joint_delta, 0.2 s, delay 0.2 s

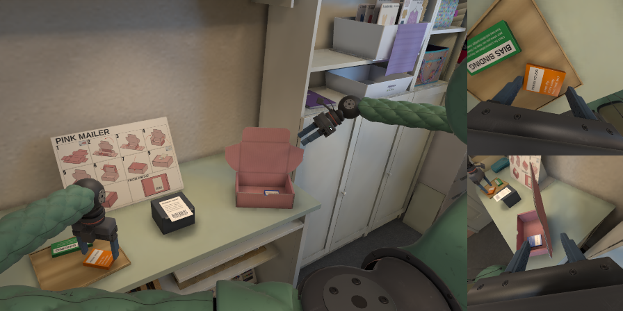R joints 88 61 -92 98 121 -45 -42, 854 -277 230, 30 71 -64, 91 -42 -3, 60. L joints 90 68 -106 101 87 -73 -1, 732 505 45, 0 0 -100, -56 -83 0, 87. Torso joints 647. Base. Camera -66 473 782, 78 -39 -49, -42 -91 4

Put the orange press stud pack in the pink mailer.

L483495499490494515508503 B500500500
